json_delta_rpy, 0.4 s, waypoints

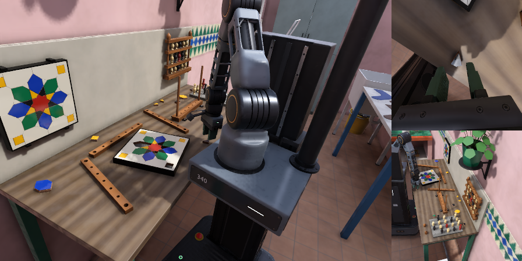R -140 -235 47, -1 -1 -100, -41 -91 1, 34. Base. Camera 616 210 561, -71 -49 -50, -61 79 10

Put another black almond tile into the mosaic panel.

{"arm": {"position": {"x": 8.9, "y": -2.8, "z": -28.0}, "rotation": {"roll": 0.1, "pitch": -0.1, "yaw": 1.9}, "grip": 0.00}}
